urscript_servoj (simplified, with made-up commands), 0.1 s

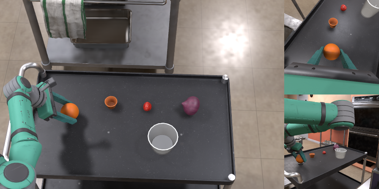R joints 107 91 -113 143 39 -78 -82, 374 -347 891, 33 -42 -85, -80 -60 0, 67. Camera -326 -907 2449, 48 19 -86, 36 -93 0
servoj([1.8701, 1.5844, -1.9708, 2.4871, 0.6772, -1.3585, -1.4281])
rq_move(121)

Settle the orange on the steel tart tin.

rq_move(82)
